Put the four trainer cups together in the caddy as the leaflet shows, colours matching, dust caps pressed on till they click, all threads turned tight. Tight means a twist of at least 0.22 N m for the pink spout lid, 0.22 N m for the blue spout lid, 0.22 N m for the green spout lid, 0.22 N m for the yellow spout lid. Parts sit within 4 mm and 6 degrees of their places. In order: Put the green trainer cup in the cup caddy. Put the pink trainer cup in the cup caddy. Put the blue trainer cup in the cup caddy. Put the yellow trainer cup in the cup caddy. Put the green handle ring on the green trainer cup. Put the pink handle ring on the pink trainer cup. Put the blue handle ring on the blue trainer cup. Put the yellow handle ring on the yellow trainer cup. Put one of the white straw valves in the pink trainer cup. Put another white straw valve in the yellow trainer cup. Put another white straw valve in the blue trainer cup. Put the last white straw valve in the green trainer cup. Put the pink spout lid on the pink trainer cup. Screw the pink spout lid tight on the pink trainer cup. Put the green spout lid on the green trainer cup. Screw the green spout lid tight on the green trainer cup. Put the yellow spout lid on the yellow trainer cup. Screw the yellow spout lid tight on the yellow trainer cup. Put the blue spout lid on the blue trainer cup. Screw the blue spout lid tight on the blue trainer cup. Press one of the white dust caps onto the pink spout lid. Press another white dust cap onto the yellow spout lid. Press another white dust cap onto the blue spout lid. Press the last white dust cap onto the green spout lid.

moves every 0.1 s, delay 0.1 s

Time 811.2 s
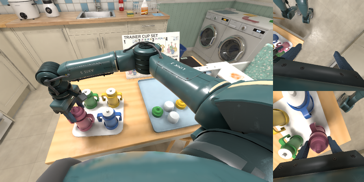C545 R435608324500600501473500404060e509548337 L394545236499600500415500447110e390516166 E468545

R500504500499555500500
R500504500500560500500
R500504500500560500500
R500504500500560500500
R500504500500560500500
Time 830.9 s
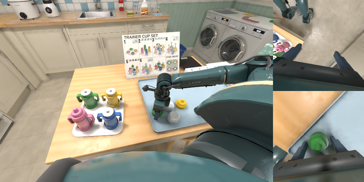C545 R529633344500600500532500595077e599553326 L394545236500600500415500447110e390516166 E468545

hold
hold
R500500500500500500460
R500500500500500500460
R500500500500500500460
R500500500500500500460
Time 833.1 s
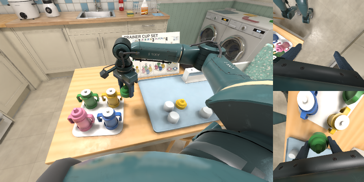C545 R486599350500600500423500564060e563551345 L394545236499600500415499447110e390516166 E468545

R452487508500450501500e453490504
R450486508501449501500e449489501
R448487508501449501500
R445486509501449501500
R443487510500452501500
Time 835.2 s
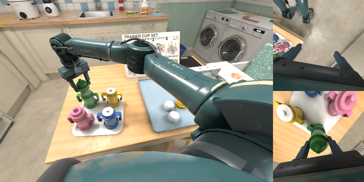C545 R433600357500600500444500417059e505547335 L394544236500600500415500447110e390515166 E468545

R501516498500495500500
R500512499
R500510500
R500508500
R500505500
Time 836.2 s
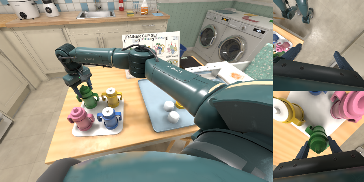C545 R433608357500600501442501419059e505550335 L394544236499600500415500447110e390515166 E468545

R500504500499555501500
R500504500500559501500
R500504499500559500500
R500504500500560500500
R500505500500560501500
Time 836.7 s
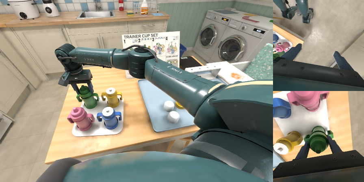C545 R433608357500600500400500503059e505550334 L394544236499600500415500447110e390515166 E468545

R500505500500560501500
R500504500500559500500
R500505500500560500500
R500504500501560500500
R500504500501560500500
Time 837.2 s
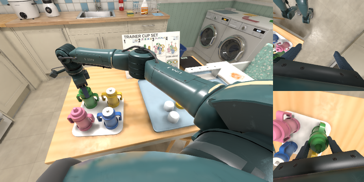C545 R433608357500600499456501590059e505551334 L394544236499600500415500447110e390515166 E468545

R500505500500560500500e500509498
R500505500500559500500e500508498
R500505500500560500500
R500505500500559500500
R500505500500559500500
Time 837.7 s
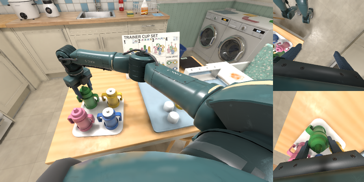C544 R433609357500600500559500581059e505554334 L394545236499600500415499447110e390516166 E468545

R500504500500559500500
R500504500500559500500
R500504500500560500500
R500504500500560500500
R500504500500559500500
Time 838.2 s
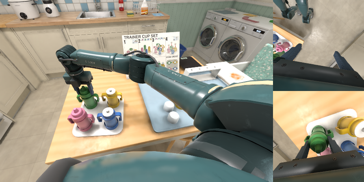C545 R433609357500600500599501486059e505555334 L394545236499600500415500447110e390516166 E468545

R500504500500560500500
R500504499499561500500
R500504499499556500500
R500503499500535500500
R500502499499514500500
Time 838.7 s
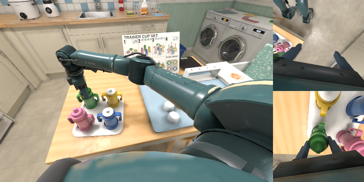C545 R433609357500600501537501407059e505557333 L394545236499600500415500447110e390516166 E468545

R500501499499503500500
hold
hold
R500501499499500500510
hold
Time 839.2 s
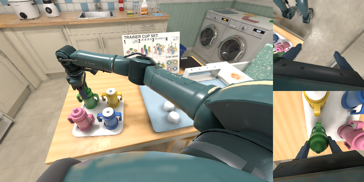C545 R433609357500600501525501403059e505557333 L394545236500600500415500447110e390516166 E468545

hold
hold
R500500501500498500500
R500499501500485500500
R500498500500469500500
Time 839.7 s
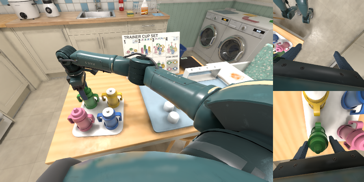C545 R433610356500600500529500404069e505557333 L394545236500600500415500447110e390516166 E468545

R500498500500456500500
R500499500500449500500
R500500501500446500500
R500500501500445500500
R500500500500446500500
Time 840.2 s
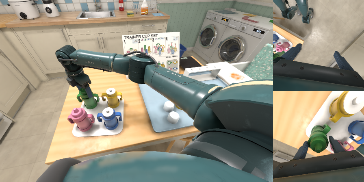C545 R433609356500600500587500451069e505555333 L394545236500600500415500447110e390516166 E468545

R500500500500446500500
R500500500500446500500
R500500500500445500500
R500500500500444500500
R500500500500445500500e500501500
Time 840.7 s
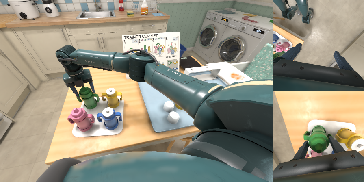C545 R433609356500600500588500547069e505554334 L394545236500600500415500447110e390516166 E468545

R501500500500445500500
R500501500500445500500
R500500501500445500500
R500500500500445499500
R500500500500446499500
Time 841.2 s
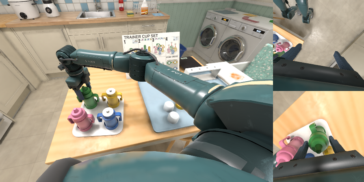C545 R434609356500600500496500600069e505553334 L394545236500600500415500447110e390516166 E468545

R500500500499446500500
R500500500499445500500
R500500500500449500500
R500500500500468500500
R500500500500488500500
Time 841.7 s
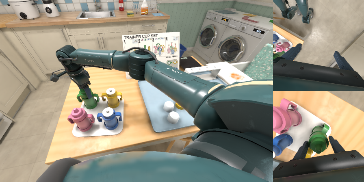C545 R433609356500600500421500561069e505552334 L394545236500600500415500447110e390516166 E468545

hold
R500500500500500500500
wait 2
R500500500500500500460
R500500500500500500460
R500500500500500500460
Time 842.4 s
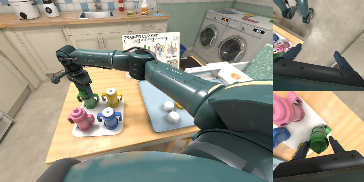C545 R433609356500600500414500551064e505552334 L394545236500600500415500447110e390516166 E468545

R500500500500500500490
R500500500500503500490
R500502500500516500490
R500503500500531500500
R500504500500543500500
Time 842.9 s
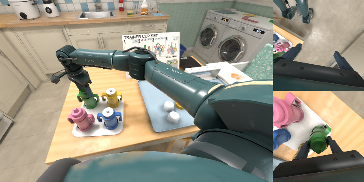C545 R433609356500600500420500560060e505552334 L394545236500600500415500447110e390516166 E468545

R500504500500552500500
R500504500500554500500
R500504500500555500500
R500504500501555500500
R500504499501556500500
